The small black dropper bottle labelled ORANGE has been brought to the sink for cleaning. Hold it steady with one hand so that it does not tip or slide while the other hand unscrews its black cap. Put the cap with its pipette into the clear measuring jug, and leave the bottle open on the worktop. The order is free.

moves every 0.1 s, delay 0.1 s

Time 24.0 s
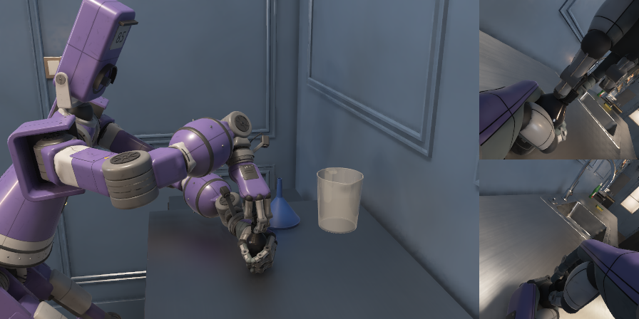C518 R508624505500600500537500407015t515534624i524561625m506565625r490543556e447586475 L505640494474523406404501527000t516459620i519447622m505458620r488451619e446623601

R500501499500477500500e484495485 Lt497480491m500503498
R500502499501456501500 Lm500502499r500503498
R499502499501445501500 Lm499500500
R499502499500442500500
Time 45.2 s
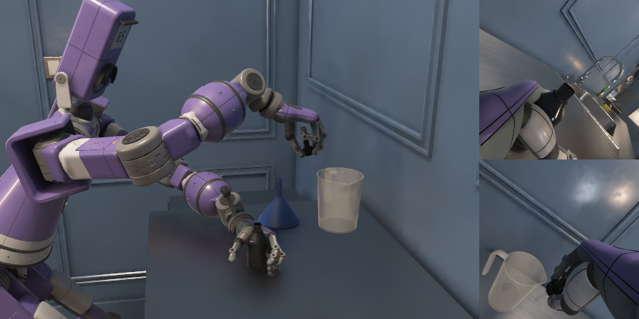C518 R540591539528596505595472515016t515529624i524563626m506558626r490543557e454576485 L505640494474523406404500527070t515496625i521411625m504411625r488410622e446623602

R529501531501499491500
R524500526501500493500
R518500519501500495500
R513500514501500496500
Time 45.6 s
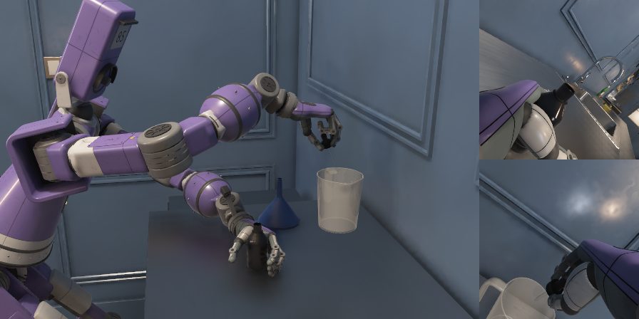C518 R555591555540592506590460515016t515529624i524563626m506558626r490544556e462577497 L505640494474523406404500527070t515496625i521411625m504411625r488410622e446623601

R507500507t501505499i499496499m500499499r500499500
Rr500499501
Rr500499502
hold
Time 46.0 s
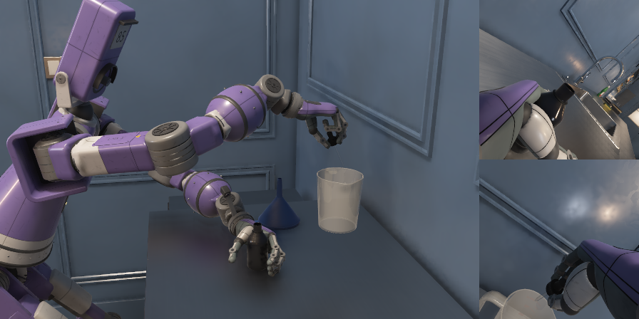C518 R558590559543590507589457515017t515529624i524563626m506558626r490543556e464578501 L505640494474523406404500527070t515496625i521411625m504411625r488410622e446623602

hold
hold
hold
hold
